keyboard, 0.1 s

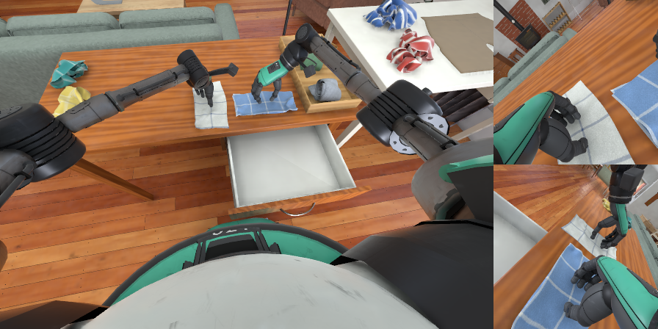R 84 470 500, 0 100 1, -99 0 -16, 33, tips 15 23 124, 21 71 125, 4 71 125, -12 72 122, -28 74 109. L -131 473 497, 1 100 -1, 17 -1 -98, 34, tips 15 -22 124, 21 -71 125, 4 -71 125, -13 -71 122, -27 -74 110. Base. Head -10 58. Camera 1274, 2 91 42, 100 -2 0

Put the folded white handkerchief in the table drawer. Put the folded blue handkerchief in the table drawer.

R> f2 L> f2
